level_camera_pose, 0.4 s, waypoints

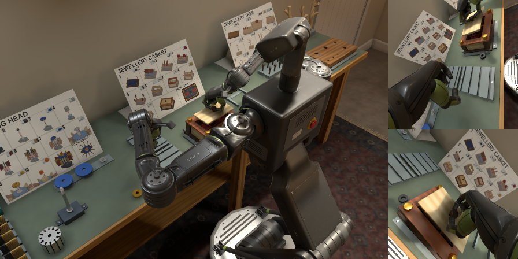R 75 998 1242, 0 100 -1, -87 0 49, 9, tips 17 29 107, 19 61 108, 7 45 63, -10 42 56, -22 42 51. L -156 966 1013, 1 100 1, -16 1 -99, 16, tips 17 -25 107, 18 -69 107, 6 -43 74, -10 -41 66, -21 -39 60. Base. Camera 1125, -1 67 75, 100 1 0
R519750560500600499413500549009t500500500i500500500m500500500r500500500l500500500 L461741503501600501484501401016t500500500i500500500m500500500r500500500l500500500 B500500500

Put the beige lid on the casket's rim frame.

R518753560500600499413500548000t500503497i501491496m500500499 L461741504501600500485500401017t501501500 B499499500
